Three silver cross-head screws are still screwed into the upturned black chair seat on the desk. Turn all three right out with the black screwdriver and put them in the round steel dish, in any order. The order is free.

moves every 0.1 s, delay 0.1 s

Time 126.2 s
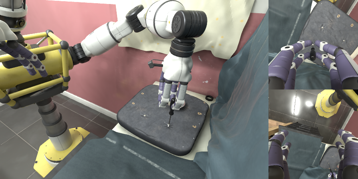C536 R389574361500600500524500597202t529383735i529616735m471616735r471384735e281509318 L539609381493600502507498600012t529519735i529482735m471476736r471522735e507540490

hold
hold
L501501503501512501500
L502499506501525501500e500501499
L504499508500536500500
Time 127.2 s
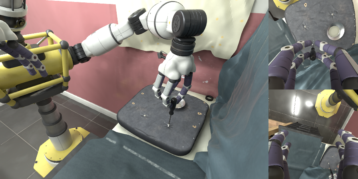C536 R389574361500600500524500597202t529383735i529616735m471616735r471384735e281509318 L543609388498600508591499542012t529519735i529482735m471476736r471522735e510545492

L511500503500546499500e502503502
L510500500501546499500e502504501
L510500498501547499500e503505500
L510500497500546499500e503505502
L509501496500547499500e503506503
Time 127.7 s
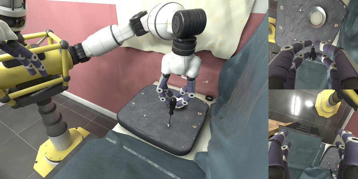C536 R389574361500600500524500597202t529383735i529616735m471616735r471384735e281509318 L549609388504600507593499463012t529519735i529482735m471476736r471522735e511547492

L508500494500546499500e503506502
L507500492500547499500e504506501
L506500491499546499500e505507500
L504500490499546500500e503506502
L502500490500547500500
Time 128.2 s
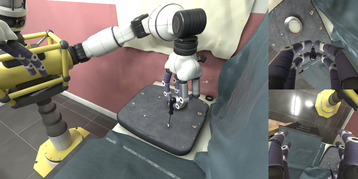C536 R389574361500600500524500597202t529383735i529616735m471616735r471384735e281509318 L553609383508600501530499404012t529519735i529482735m471476736r471522735e513550493

L501500489500547499500
L498500489499547499500
L497500490499547500500
L495500491499546500500
L493501491500547500500e501505499
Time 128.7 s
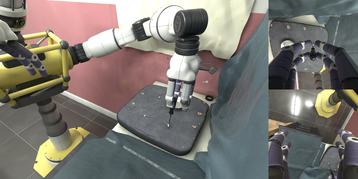C536 R390574361500600500524500597202t529383735i529616735m471616735r471384735e281509318 L552609377505600494436499423012t529519735i529482735m471476736r471522735e515556491

L492500493500546500500
L491499495500546500500
L490500497499547500500
L490501499500547500500
L489500500500547500500e501504496
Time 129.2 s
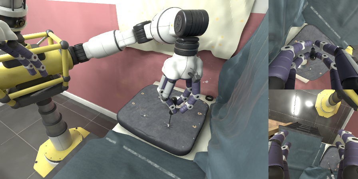C536 R390574361500600500524500597202t529383735i529616735m471616735r471384735e281509318 L547609374499600491400499494012t529519735i529482735m471476736r471522735e516559490

L489500502500547500500e501503495
L490500504500549500500e501504495
L492501505501545500500e500505496
L494502505501536500500e500503497
L497503503e500502498
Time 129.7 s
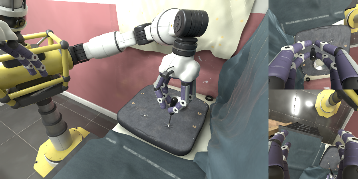C536 R389574361500600500524500597202t529383735i529616735m471616735r471384735e281509318 L541609377493600495435499576012t529519735i529482735m471476736r471522735e517562489

L501504499501492501500
L505504495501471501500
L508504494500457500500
L510504495500452500500
L511504497499449500500e500495507
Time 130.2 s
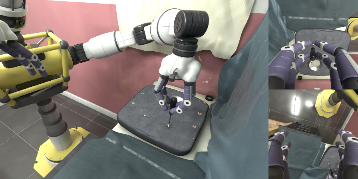C536 R389574361500600500524500597202t529383735i529616735m471616735r471384735e281509318 L543609375496600494410499543012t529519735i529482735m471476736r471522735e516561488

L512504498499450500500e499494509
L512504502499451500500e500495509
L512504503499452500500e500496508
L510504505499453500500e500495509
L509504506499451499500
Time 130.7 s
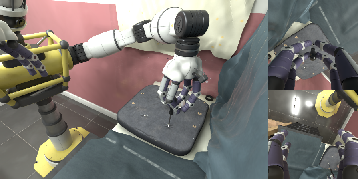C536 R389574361500600500524500597202t529383735i529616735m471616735r471384735e281509318 L550609376503600493415499447012t529519735i529482735m471476736r471522735e515557490

L509504508499451499500
L507504509499453499500
L506504510499452499500
L503504510500453499500e497492505
L501504511500451500500e496490503
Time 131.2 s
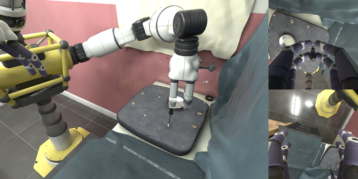C536 R389574361500600500524500597202t529383735i529616735m471616735r471384735e281509317 L553609380508600497481498402012t529519735i529482735m471476735r471522735e515554492

L499504510500452500500
L498504510500452499500
L496504510501452499500
L494504509501453500500
L493504507501453500500e496492499
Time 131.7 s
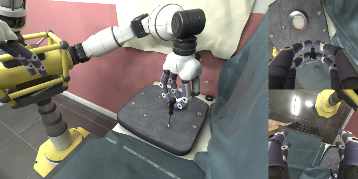C536 R389574361500600500524500597202t529383735i529616735m471616735r471384735e281509318 L551609386507600504571498429012t529519735i529482735m471476735r471522735e513550493

L492504506501452500500e495491498
L491504504501452500500e496493497
L491504503501451500500e496494496
L491504500501453500500
L490504498501453500500
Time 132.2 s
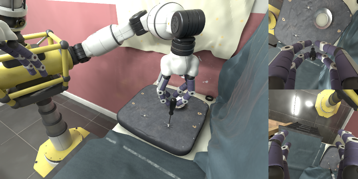C536 R389574361500600500524500597202t529383735i529616735m471616735r471384735e281509318 L546609388501600507600498503012t529519735i529482735m471476735r471522735e511546493

L491504496501452500500
L491504495501452501500
L492504494501451501500e495492495
L494504492501452501500
L495504491501451501500
